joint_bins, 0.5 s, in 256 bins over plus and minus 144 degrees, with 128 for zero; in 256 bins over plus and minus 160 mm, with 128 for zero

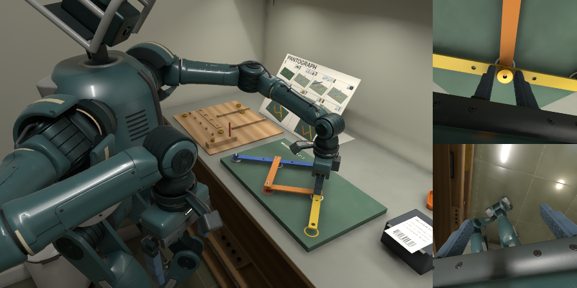R joints 127 81 -113 132 -77 96 -106, 311 -312 231, -1 0 -100, -38 -92 0, 110. L joints 84 19 -100 59 92 -77 -149, 583 135 60, 0 0 -100, 16 99 0, 31. Torso joints 393. Base. Camera 466 -663 676, -20 83 -52, 97 22 -3

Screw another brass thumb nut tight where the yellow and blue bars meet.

128 128 128 128 128 128 128 255 130 130 129 131 128 126 130 80 128 128 128 128
